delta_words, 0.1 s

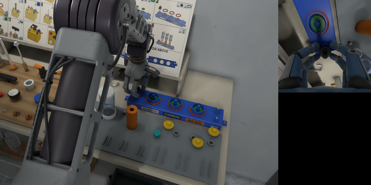R 2 680 678, -2 100 1, -53 0 -85, 27, tips 18 -21 147, 18 21 146, -18 22 146, -18 -21 147. Camera 748, 1 72 70, 100 -2 0

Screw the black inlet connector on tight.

R right 0 tipaway 0 close 7t500505500i500496500m500495500r500505500
